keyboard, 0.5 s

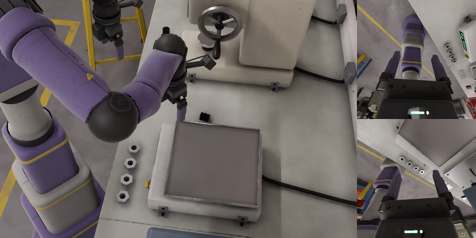R -13 768 608, 0 100 0, 61 0 -79, 68. L -173 798 832, 0 100 0, 61 0 -80, 68. Camera 1015, 0 80 60, 100 -1 0

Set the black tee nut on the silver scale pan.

R> f45 L> a1 f44
